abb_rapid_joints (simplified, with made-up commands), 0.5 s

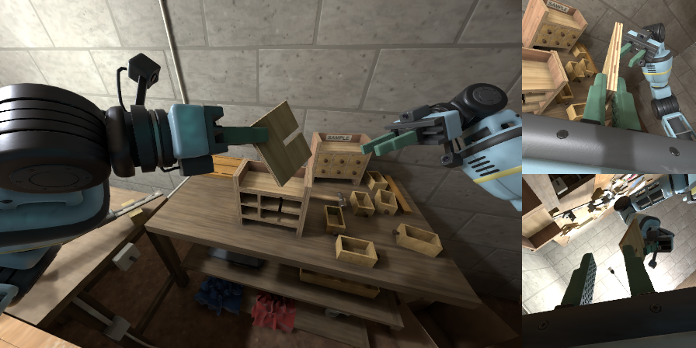R joints 98 47 -39 77 138 -96 -32, 520 -240 1169, -20 92 -32, -91 -6 41, 32. L joints 96 29 -39 131 59 -65 -120, 454 0 1225, 52 -83 -19, -71 -54 45, 9. Torso joints 405. Base. Head -1 35. Camera 203 -2 1328, 82 -2 -57, -2 -100 0
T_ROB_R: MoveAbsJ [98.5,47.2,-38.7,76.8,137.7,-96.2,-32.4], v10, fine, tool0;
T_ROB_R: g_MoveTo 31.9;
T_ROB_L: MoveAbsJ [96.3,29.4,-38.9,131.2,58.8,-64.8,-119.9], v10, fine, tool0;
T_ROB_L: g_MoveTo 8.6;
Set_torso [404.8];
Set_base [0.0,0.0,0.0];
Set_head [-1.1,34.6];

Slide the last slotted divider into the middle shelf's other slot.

T_ROB_R: MoveAbsJ [92.0,62.9,-36.4,89.2,127.1,-91.4,-35.6], v200, fine, tool0;
T_ROB_L: MoveAbsJ [92.1,25.7,-56.8,139.3,31.6,-83.2,-110.0], v300, fine, tool0;
T_ROB_L: g_MoveTo 0.0;
